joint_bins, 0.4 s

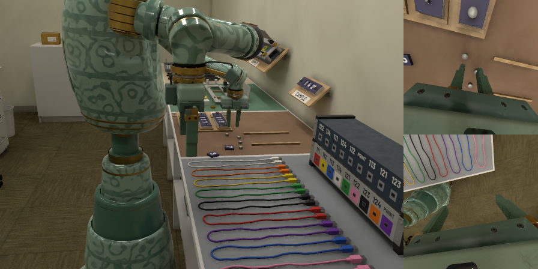R joints 83 15 89 118 56 122 6, 159 -580 289, 0 0 -100, 0 -100 0, 110. L joints 50 32 -72 86 85 -97 -11, 447 183 60, 0 0 -100, 100 -1 0, 27. Torso joints 434. Base. Camera 74 -1277 557, 15 93 -34, 99 -15 3

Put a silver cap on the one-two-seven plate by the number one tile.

128 128 128 128 128 128 128 255 132 107 128 98 124 133 118 63 128 128 128 128
